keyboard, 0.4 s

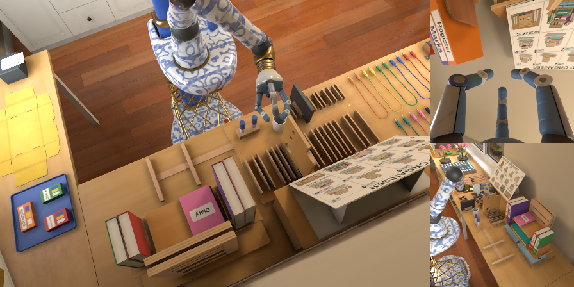R 117 782 456, 10 14 -99, 82 -58 1, 36, tips 0 -27 146, 22 13 147, -22 13 146. Base. Camera 1129, -8 90 42, 100 9 0

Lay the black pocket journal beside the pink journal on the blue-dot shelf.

> d45 f37 w73 i5 q5 j10
